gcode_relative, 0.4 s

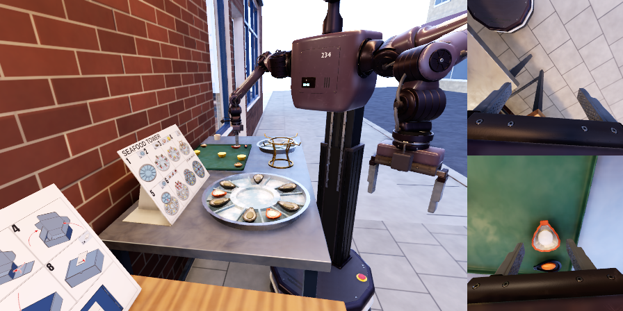R 5 -647 48, 0 0 -100, -63 -78 0, 69. L 380 389 197, 0 0 -100, 0 100 0, 110. Base. Camera 973 535 482, -59 -74 -33, -77 63 -5

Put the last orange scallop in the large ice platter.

T1 G91 G1 X-0.4 Y-0.1 Z-17.5
